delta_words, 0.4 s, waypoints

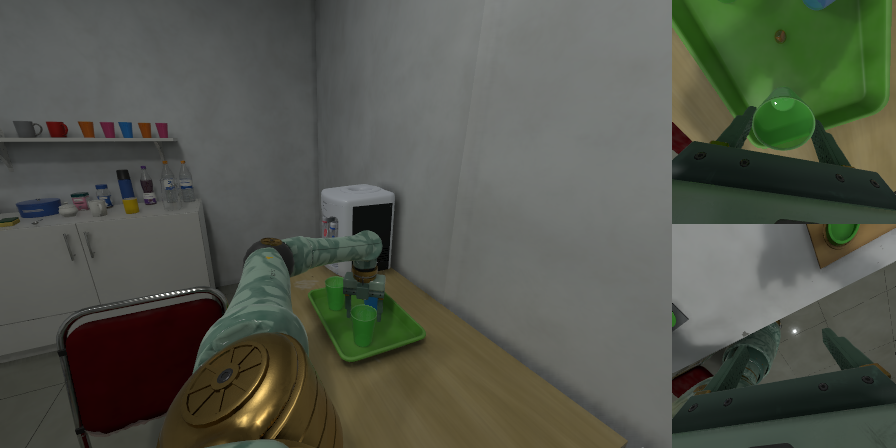R 276 334 -383, 1 100 -1, 14 -1 -99, 102. L 80 479 648, 2 100 -1, 98 -2 -22, 75. Base. Head 79 18. Camera 569, 0 30 95, 100 0 0

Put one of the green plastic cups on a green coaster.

R near 1 L up 7 cw 1 close 4 B500500499
